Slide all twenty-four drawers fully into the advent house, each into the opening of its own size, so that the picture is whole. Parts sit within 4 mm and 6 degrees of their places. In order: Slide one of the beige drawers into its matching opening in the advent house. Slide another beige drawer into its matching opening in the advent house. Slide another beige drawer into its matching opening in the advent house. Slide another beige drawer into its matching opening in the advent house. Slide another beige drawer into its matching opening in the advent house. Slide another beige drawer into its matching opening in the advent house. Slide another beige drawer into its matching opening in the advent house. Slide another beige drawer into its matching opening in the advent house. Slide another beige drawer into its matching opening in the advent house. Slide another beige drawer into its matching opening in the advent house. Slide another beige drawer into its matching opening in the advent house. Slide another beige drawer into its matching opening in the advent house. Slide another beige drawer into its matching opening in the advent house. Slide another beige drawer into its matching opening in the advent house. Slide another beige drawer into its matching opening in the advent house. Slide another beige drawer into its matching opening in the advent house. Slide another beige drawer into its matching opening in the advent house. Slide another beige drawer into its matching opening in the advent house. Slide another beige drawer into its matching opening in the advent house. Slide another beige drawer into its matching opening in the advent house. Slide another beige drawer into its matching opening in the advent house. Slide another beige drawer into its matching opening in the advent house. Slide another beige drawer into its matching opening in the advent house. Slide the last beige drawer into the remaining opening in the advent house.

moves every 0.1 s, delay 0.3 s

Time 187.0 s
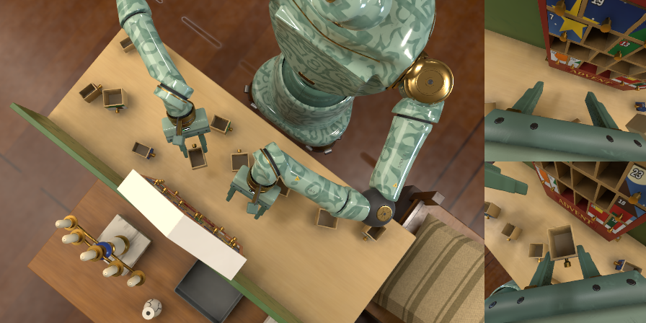C585 R474792281511583445402500480041e439748377 L506790246471584455415498553076e587766244

R525490466499528500500 L558525494503489498500e551507502
R526490465499526500500 L557525494503489498500e553508506
R525490463499523500500 L557526495503490498500
R516491464500518500500 L555525498502492499500
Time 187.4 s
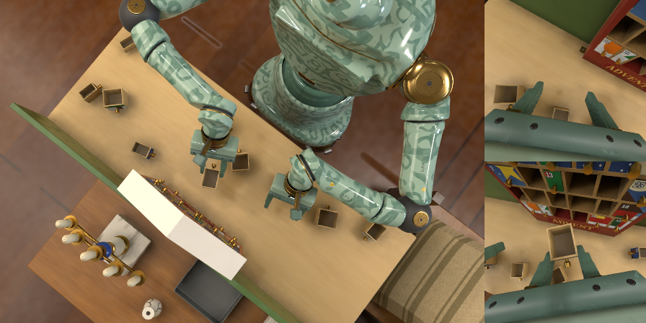C585 R486788265482583446405499530041e453736346 L535802242481587454407498536076e615769241

R506493467500513500500 L548524502502494499500
R497497476499507500500 L532518507
R492500485 L516512511
R492500494 L506505508
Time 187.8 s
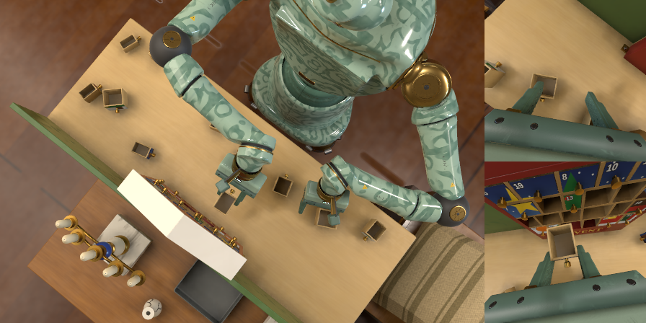C585 R494784248465582455419498559041e472732328 L560813240488589456403498522076e639770247

R497499499 L502501503500499500500
hold
hold
R497500497501500499500 L500504499
